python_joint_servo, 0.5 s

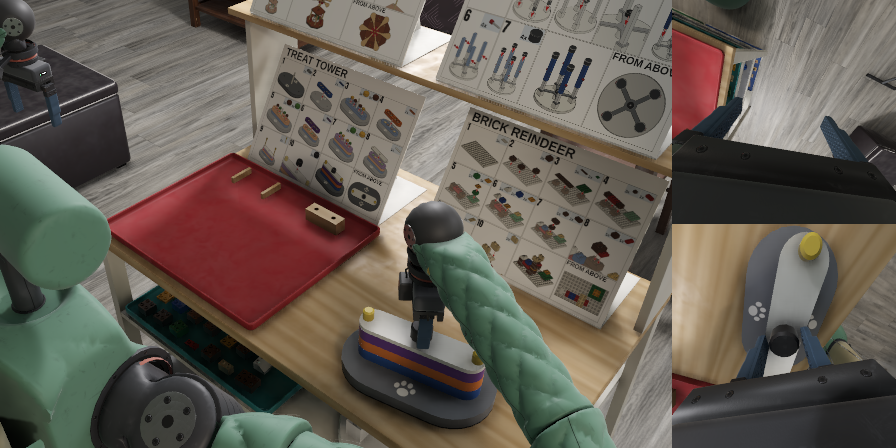R joints 120 85 -99 138 -73 102 116, 466 -403 121, -1 -1 -100, -88 -48 1, 46. L joints 122 87 -92 119 107 -115 35, 517 551 226, 0 0 -100, 0 100 0, 110. Torso joints 455. Camera -339 -710 989, 68 40 -61, 52 -86 1
right.servo_j([2.089, 1.478, -1.736, 2.400, -1.279, 1.775, 2.019])
right.gripper.move(0.046)
left.servo_j([2.131, 1.520, -1.611, 2.073, 1.861, -2.006, 0.616])
left.gripper.move(0.110)
torso.move(0.455)

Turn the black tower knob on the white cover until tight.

right.servo_j([2.092, 1.481, -1.736, 2.403, -1.282, 1.771, 0.929])
